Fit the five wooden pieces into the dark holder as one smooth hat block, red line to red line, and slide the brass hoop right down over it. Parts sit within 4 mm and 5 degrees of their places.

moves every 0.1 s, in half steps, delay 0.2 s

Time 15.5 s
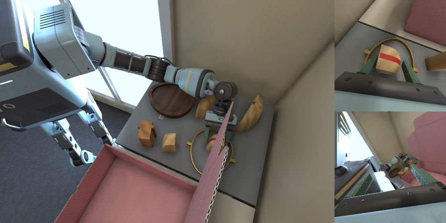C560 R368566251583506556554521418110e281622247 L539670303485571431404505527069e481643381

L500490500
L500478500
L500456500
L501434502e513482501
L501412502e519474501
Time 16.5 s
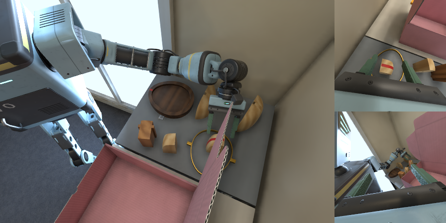C560 R368566251583506556554520418110e281622247 L538640304485571431404505526069e488633383

L501486502
hold
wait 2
B500499501
B502495504
B504490509
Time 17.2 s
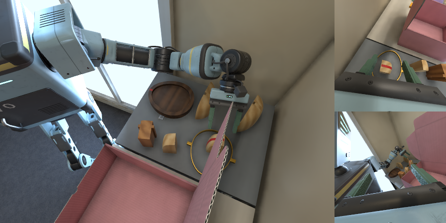C560 R368566251583507556554520418110e281622247 L538636305485571431403504526069e489631383

B507484514
L497498497 B509478519
B511474523
B513471527
B514468529
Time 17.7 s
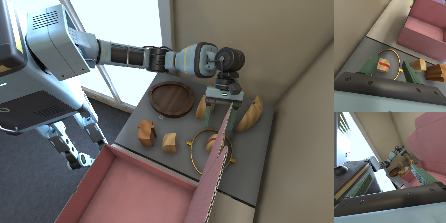C560 R367566246580507560558520421110e280622235 L534636308488571430402504521069e479632383

B515466530
B515465531
B515466531
B515468529
B513470526
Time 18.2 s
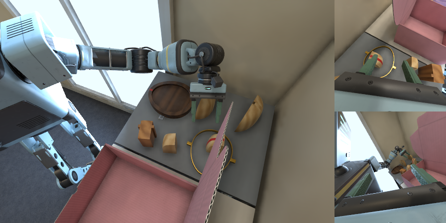C560 R364566233572506569567520428110e279622213 L523636314496571429401504510069e460632383

B511473524
B510478520
B508483516
B505489511
B502494505
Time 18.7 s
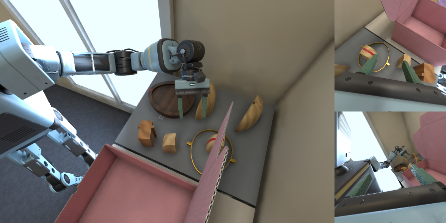C560 R363566223566506575573520435110e281622196 L514636318503571429400505500069e446632381

hold
hold
hold
hold
hold
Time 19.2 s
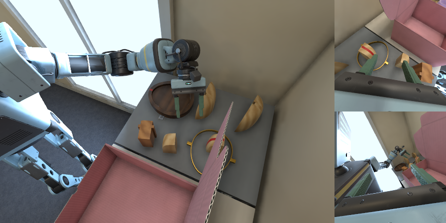C560 R364566222564507576574520436110e281622195 L513636319504571429400504499069e445631381

hold
hold
hold
L503502497500494500500
L507502496501484502503
L512506492503470503500
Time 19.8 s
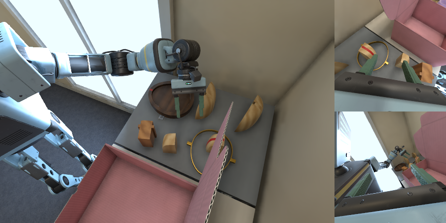C560 R364566222564507576574520436110e281622195 L513636319504571429400504498069e444632381

L518508489503458503503
L521510486503448503500
L525510485503440503500
L525510485504438505500e493516491
L525510485504438505504e499512484
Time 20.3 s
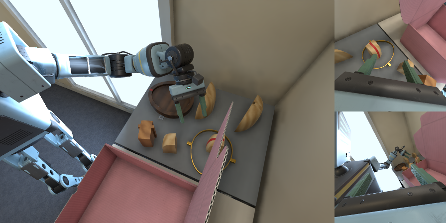C560 R364566222564507576574520436110e281622195 L518638316527573437407502462072e441636382

L525512485504438505500
L523510487504438505500
L520514488504440505500
L518516489503444503503
L514522490501454504500
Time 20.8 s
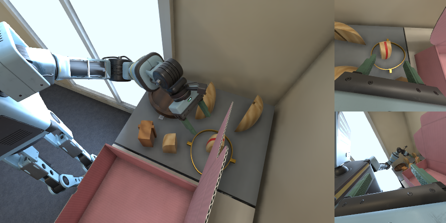C560 R364566222564507576574520436110e281622195 L524641312554576464444501417076e444637376

L510528493501466502500
L505526496501482502500
L502518499501494502500e497512490
L500510500500498500500
L500506500
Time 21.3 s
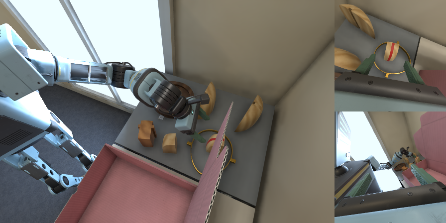C560 R364566222564507576574520436110e281622195 L527647311560578484473501404079e445638370

L500500500
hold
hold
L505508496
L510518493
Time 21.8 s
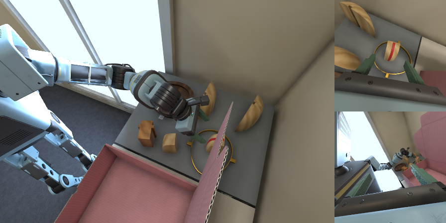C560 R364566222564507576574520436110e281622194 L527649311560578484473501404079e445639370

L519532486501500502500
L528542482e512486492
L536550481e514486490
L540552487500502500500e508500477
L536552488
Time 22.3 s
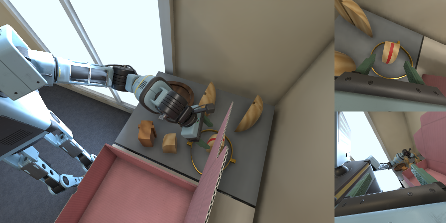C560 R364566222565507576574520436110e281622194 L534658307560579485474501404079e447637367

L532544487
L526536488e507496481
L519528493e510486493
L513516496e507490496
L508508498
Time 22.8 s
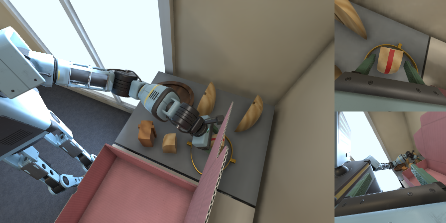C560 R364566222565507576574520436110e281622194 L542669305560579484473501404079e449637361

L502506499
hold
hold
L500500500500500500480
hold
hold
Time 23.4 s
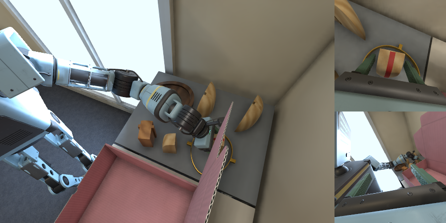C560 R364566222564507576574520436110e281622194 L543671305560579484473501404079e449637360

hold
hold
hold
L500500500500500500460
L500500500500500500460
L500500500500500500460
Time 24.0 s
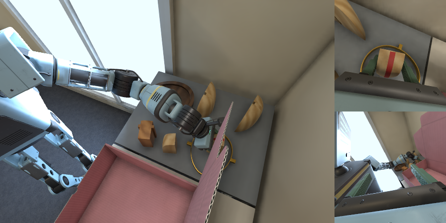C560 R364566222564507576574520436110e281622195 L543671305560579484473501404053e449637360

L500500500500500500490
L500496500500500500490
L500490500500500500490
L500472500
L500452500
L499434502
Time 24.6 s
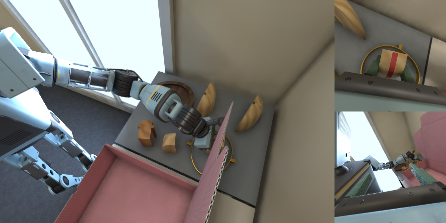C560 R364566222564507576574520436110e281622194 L543669305560579484473501404047e450636361

L493424506
L485426519500502500500
L469444538
L456464556500504500500e479500564
L446482572e462516571
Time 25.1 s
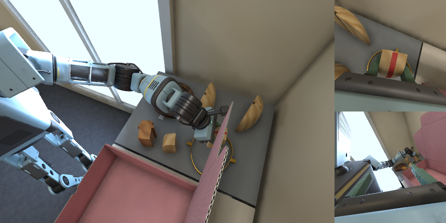C560 R364566222564506576574520436110e281622194 L540651308560579484472501404047e452630368

L439492580500504500500e449522577
L435494587500506500500e438530574
L431496592e427538564
L427498596502504499500e420542556
L427498596502506499500e418540548
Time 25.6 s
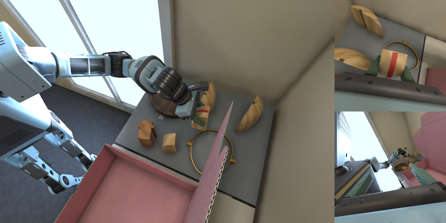C560 R364566222564506576574521436110e281622195 L524647327559578480467501406047e437637387

L427500594501506502500
L426496592500506500500
L426498592502506499500
L426500592502504501500
L428502589501504502500
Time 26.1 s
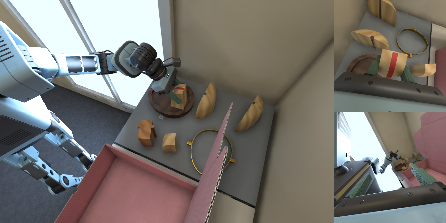C560 R364566222564506576574520436110e281622194 L504646350558578476461501408047e413646399

L432508582501506502500
L444520568
L460534551500502500500
L477546529500502500500e449520488
L489548513
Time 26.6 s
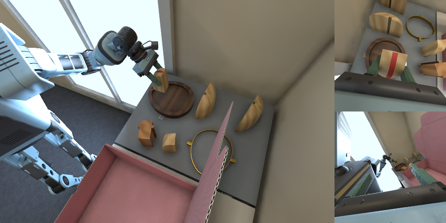C560 R364566222564506576574520436110e281622194 L487649371556578474457501410047e391650403

L497542503
L499532502
L500520500
L500510500
hold
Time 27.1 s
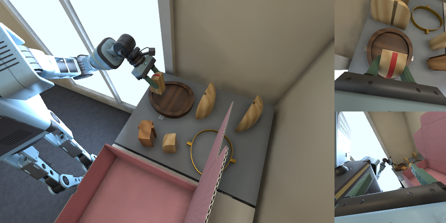C560 R364566222564507576574521436110e281622195 L485659374556578473456501410047e385653400

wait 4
L500500500
L499504498
L499506498500502500500
L499508498
L499510498498500501500
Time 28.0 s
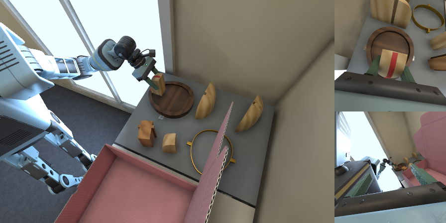C560 R364566222564507576574520436110e281622195 L484661374556578473456501410047e384654400

L499510498
L500510500500500500500
L501510502
L500512500
L500512500
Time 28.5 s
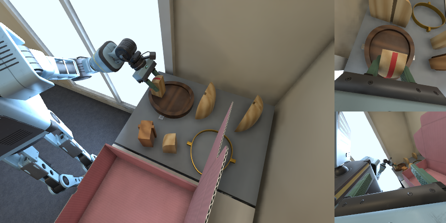C560 R364566222564507576574520436110e281622195 L485664374556578473456500410047e383654399

L500508500
L500506500
L499504498
hold
hold
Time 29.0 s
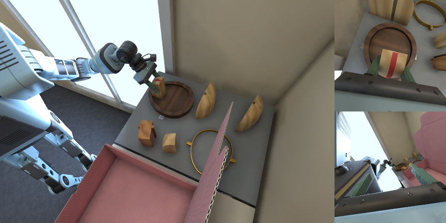C560 R364566222564507576574520436110e281622195 L485666374556578473456500410047e383655398

L500502500500500500512
hold
hold
hold
hold
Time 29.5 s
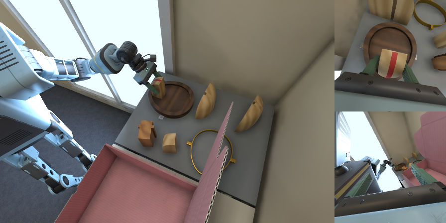C560 R364566222564507576574520436110e281622195 L485667374556578473456500410059e383655398

hold
L500496500
L500486500
L500468500
L500452500
L501434496501502502500
L503424489502506501503e545476520
L504432472504516501500
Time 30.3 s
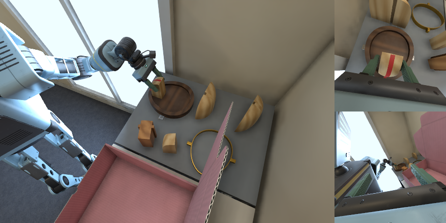C560 R364566222564507576574520436110e281622195 L485658373556579473456500410059e387651402

L507450450507526504504
L511472428512536505500
L514488411516546506504
L514496402516552506500
L513500399516554506504
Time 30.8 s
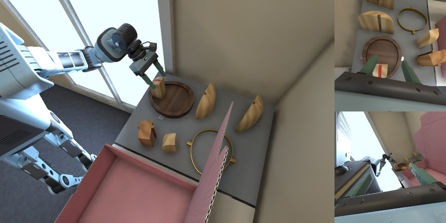C560 R364566222564506576574520436110e281622195 L486644360546582467436505424070e405642406

L513502399517554508500
L513500399517554508505
L513500399516554506500
L513502401516554506504
L512504405516552506500
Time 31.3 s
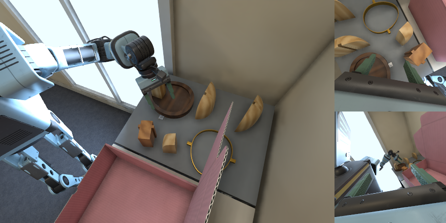C560 R364566222565507576574520436110e281622195 L490644333522591465406510467079e431626402

L510508412514546506500
L506516432510536506500
L505520453507526502500
L503520474502514501500
L501516489500506500500
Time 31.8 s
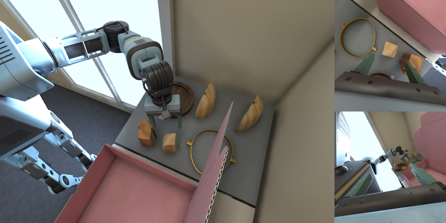C560 R364566222565507576574520436110e281622195 L492646312505596473400507506083e448605392

L499512498
hold
hold
hold
hold
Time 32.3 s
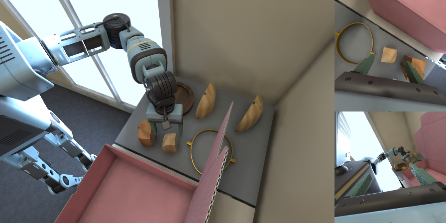C560 R364566222564507576574520436110e281622195 L493650309503597474401506513083e451599390

L500510500
L499522498501500502500
L499540496501498502500
L498556494499498502500
L500562494
L500558492
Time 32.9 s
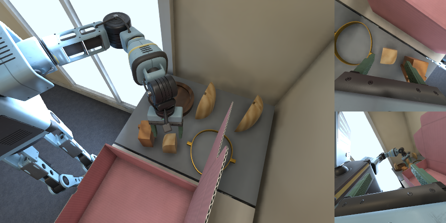C560 R364566222564507576574520436110e281622195 L493657308502597474401505512083e452597389

L498548492e513470480
L499536496e511478480
L501522498e508486485
L501512498e504492491
Le503498495
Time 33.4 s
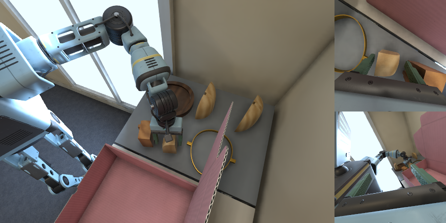C560 R364566222564507576574520436110e281622194 L493670307502597474401505512083e455590383

hold
hold
L500500500500500500485
hold
hold
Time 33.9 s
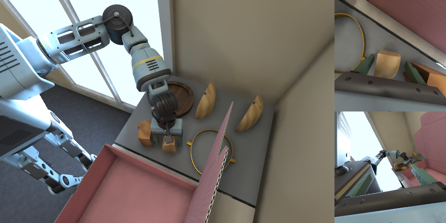C560 R364566222564507576574520436110e281622194 L493671306502596474401505512083e455589383

hold
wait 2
L498500501500500500460
L498500501500500500460
L500500500500500500460
L500500500500500500490
